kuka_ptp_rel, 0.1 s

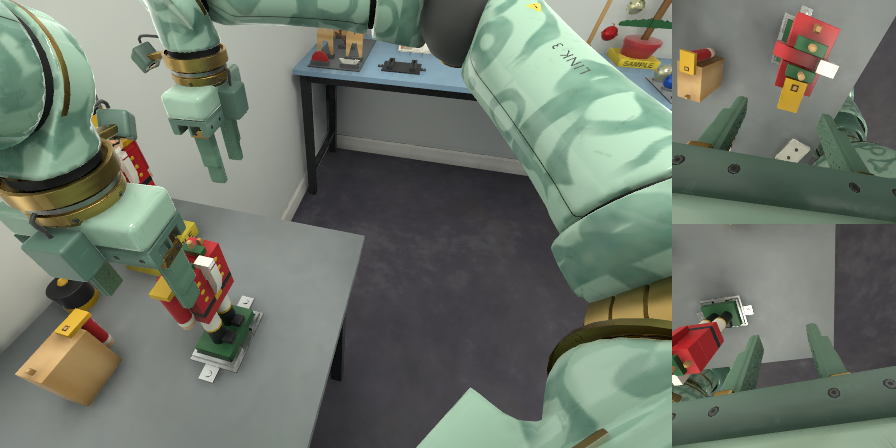R joints 121 29 -100 80 -110 111 -28, 587 -168 225, -2 1 -100, 66 -75 -2, 48. L joints 108 10 -78 100 142 -128 -90, 440 -13 224, 1 1 -100, -74 -68 -1, 76. Torso joints 216. Base. Camera 184 -52 499, 54 -43 -72, -62 -78 0

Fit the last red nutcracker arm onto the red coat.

R: PTP_REL {A1 -0.75, A2 -2.21, A3 0.17, A4 -0.12, A5 0.43, A6 -1.32, A7 -3.88}
L: PTP_REL {A1 2.27, A2 2.34, A3 -1.82, A4 2.21, A5 0.55, A6 2.74, A7 7.05}
